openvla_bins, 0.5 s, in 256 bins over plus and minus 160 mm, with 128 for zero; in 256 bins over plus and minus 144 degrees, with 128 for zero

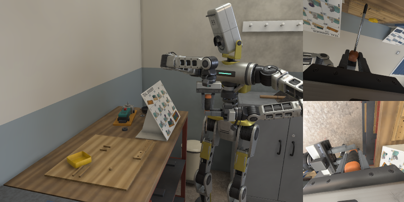R 269 27 1155, 1 96 27, -99 -3 15, 29. L 270 54 1162, -99 -3 16, -16 28 -95, 26. Base. Camera 584, -1 -96 -27

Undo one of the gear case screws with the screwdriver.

128 128 128 128 128 128 0 128 128 128 128 128 128 152 128 128 128
